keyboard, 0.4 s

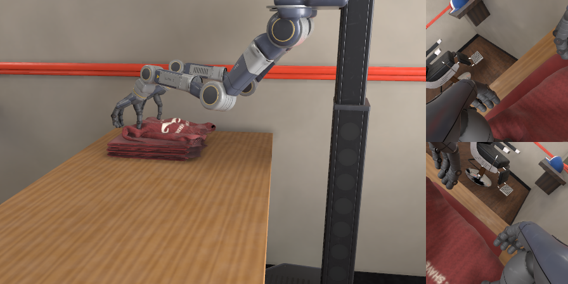R -272 401 1785, -5 100 -8, -100 -6 -4, 61, tips 15 9 124, 21 84 126, 4 85 125, -13 85 122, -28 87 109. L -323 393 1606, -2 100 8, 94 5 -33, 60, tips 14 -9 124, 21 -84 125, 4 -85 125, -12 -85 122, -28 -87 110. Base. Camera 1309, 0 28 96, 100 0 0

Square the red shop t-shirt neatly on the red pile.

R> f20 L> f25 x1
